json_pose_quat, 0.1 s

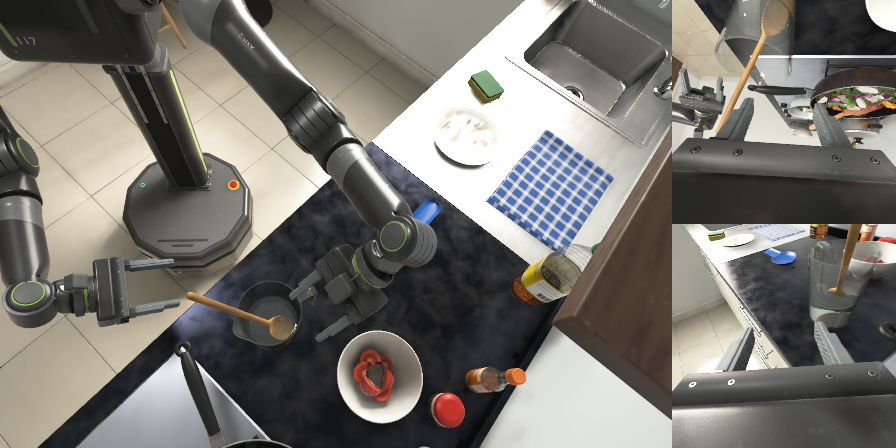R 575 195 1024, -23 91 -35, 97 24 0, 70. L 664 454 1128, 32 -63 -71, 85 52 -7, 70. Camera 796 419 1779, -41 12 -91, 6 99 10
{"right": {"position": [0.575, 0.195, 1.024], "rotation": [0.450, -0.505, -0.646, -0.353], "gripper": 0.070}, "left": {"position": [0.664, 0.454, 1.128], "rotation": [0.315, 0.440, 0.812, -0.217], "gripper": 0.070}}

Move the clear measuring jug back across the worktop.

{"right": {"position": [0.576, 0.195, 1.024]}, "left": {"position": [0.663, 0.458, 1.135], "rotation": [0.315, 0.440, 0.812, -0.218]}}
